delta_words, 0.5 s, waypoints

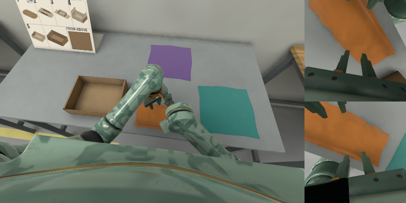R 88 556 178, 4 97 25, 86 -16 49, 31. L 13 558 267, 7 100 0, -85 6 -53, 31. Base. Head 7 63. Camera 1400, 0 89 45, 100 0 0

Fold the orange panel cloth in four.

R left 27 down 10 away 11 tipnear 1 cw 26 tipleft 7 open 3 L right 29 down 7 away 8 tipnear 8 cw 28 tipleft 2 open 5 B500500500
